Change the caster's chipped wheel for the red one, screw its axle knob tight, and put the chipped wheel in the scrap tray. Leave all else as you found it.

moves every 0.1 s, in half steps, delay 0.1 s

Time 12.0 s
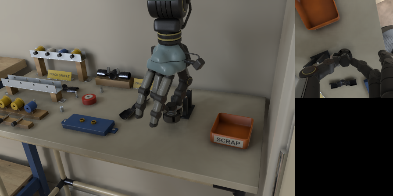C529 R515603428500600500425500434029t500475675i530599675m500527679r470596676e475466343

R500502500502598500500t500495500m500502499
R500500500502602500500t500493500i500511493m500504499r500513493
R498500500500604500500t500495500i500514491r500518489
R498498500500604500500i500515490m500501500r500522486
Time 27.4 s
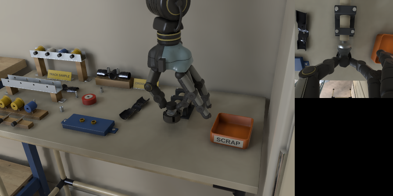C529 R515603427500600500595500469025t500475675i530595676m500523678r470606671e443453389

R500500500500396500500
R500500502500396502500
R500500502500396502500
R500500502500396502500e531502455
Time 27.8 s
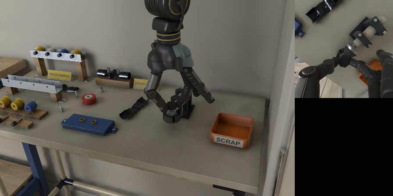C529 R515603427501600500591500542025t500475675i530595676m500523678r470607671e448452381

R498500502500396500500
R498500500500396500500
R498500502500396502500
R498500502500396502500
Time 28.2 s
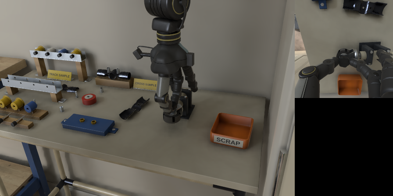C529 R515603427501600500538500593025t500475675i530595676m500523678r470607671e453452372

R498500500500396502500
R498500500500394500500
R498500500500394500500
R498500500498396500500
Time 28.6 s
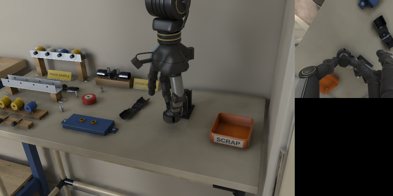C529 R515603427500600500464500593025t500475675i530595676m500523678r470607671e459454364

R498500500498398500500
R498500500500396502500
R498500500500396502500
R498500500500396500500i500499500m500479492r500501499
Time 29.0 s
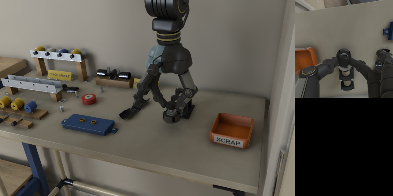C529 R515603427500600500410500544025t500474675i530595676m500522678r470607671e465457356

R498500500500398500500
R498500500500400500500
R498500500500400500500
R498500500500402500500
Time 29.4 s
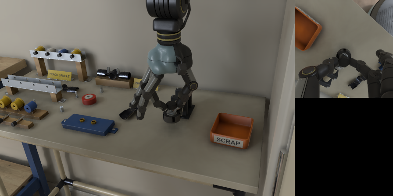C529 R514603427500600500404500472025t500474675i530594676m500523678r470603673e471462348

R500500500500430500500
R500500500500468500500
hold
hold
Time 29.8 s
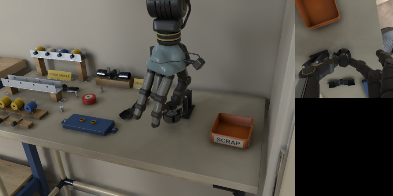C529 R514603427500600500429500430025t500474675i530594676m500523678r470603674e475466342

R498500500500504500500t500513495m500481493r500506496
R498500500500508500500t500506498m500491497r500502499
R498500500500510500500t500499500m500500501r500501500
R500500500500516500500m500501500
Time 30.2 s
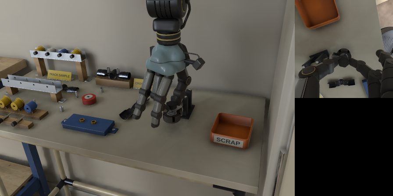C529 R514603427500600500427500431025t500474675i530594676m500523678r470604673e475465343

R500500500500546500500r500499500e491492515
R500502500500578500500t500499500m500501500r500499501
R500500500500598500500t500498500i500504498m500502500r500503498
R500498500500602500500t500496500m500505500
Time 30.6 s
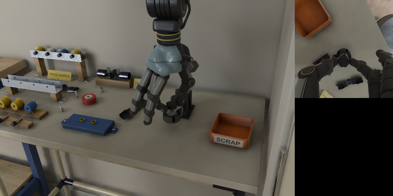C529 R514603427500600500410500457029t500472676i530594676m500525678r470603673e473463346

R500498500500602500500t500496500r500501499
R500500500500604500500t500498500i500506497m500503500r500503498
R500500500500604500500i500516491r500512492
R500498500500604500500i500520488r500515489
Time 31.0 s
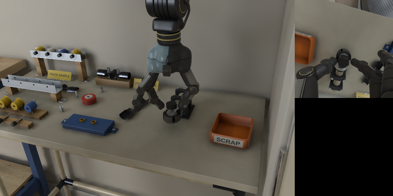C529 R514603427500600500404500529038t500468676i530599674m500529678r470605672e466458354

R500498498500602500500i500518488r500512491
R500500500500602498500i500511491
R500500500500602498500i500506494r500505496
R500500500500602500500i500504496r500505496
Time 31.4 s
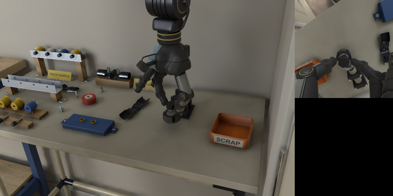C529 R515603427500600500449500586038t500468676i530620661m500529678r470619662e460455363

R500498500500602500500r500505496
R500500500500604500500
R498500500500604500500
R500500500500602500500i500501500
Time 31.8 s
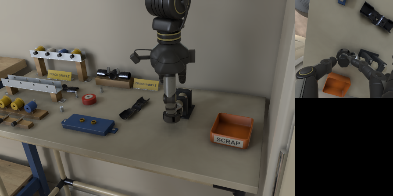C529 R515603427500600500521500598038t500468676i530624657m500529678r470623658e455453371

R500500500500602498500
R500500500500602498500
R498498500500602500500
R500498500500602500500
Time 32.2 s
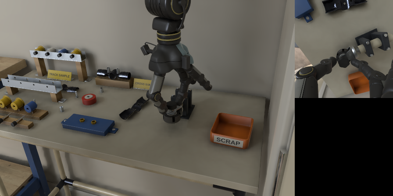C529 R515603428500600500582500558038t500468676i530625657m500529678r470624657e449452379

R500500500500604500500
R500502500500604498500
R500500500500602498500
R500500500500602498500
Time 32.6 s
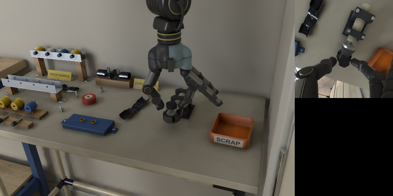C529 R515603428500600500599500487038t500468676i530625657m500529678r470624657e444452387

R498500500500602500500
R500500500500602500500
R500500500500602498500
R500500500500604498500e478508535
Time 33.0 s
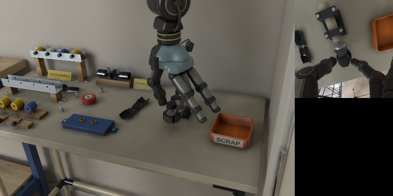C529 R515603428500600500565500424038t500468676i530625657m500529678r470624657e439453395

R500500500500604500500
R502500498500602500500
R500500500500602500500
R498500500500602498500
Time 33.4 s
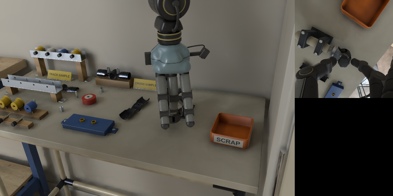C529 R515603427500600500496500400038t500468676i530625657m500529678r470624657e434455402

R500500500500602498500
R500500500500602500500
R502500500500602500500
R500500500500574500500
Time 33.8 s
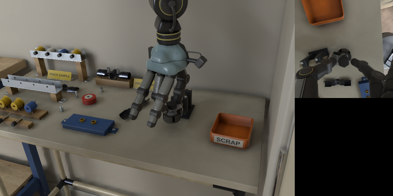C529 R515603428500600500429500429038t500468676i530625657m500529678r470624657e428459411

R500500500500534500500
hold
hold
Rm500499500
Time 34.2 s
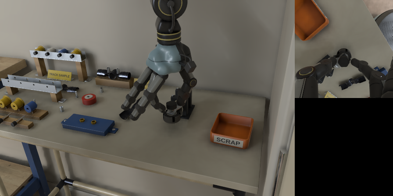C529 R515603428500600500410500457038t500468676i530625657m500529678r470624657e426461415

Rt500504500m500495500
Rt500505500
Rt500505500m500495500
Rt500505500m500495500
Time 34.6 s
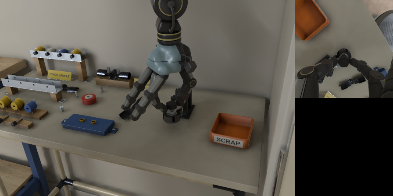C529 R515603428500600500410500456031t500472676i530625657m500525678r470624657e426461415

Rt500501500m500499500
Rt500504499i500499501m500493498r500499501
Rt500509497i500495504m500484494r500495504
Rt500514495i500492507m500477491r500493506
R500498500500472500500i500493506r500492506
R500498500498432500500t500514495i500492506r500492506
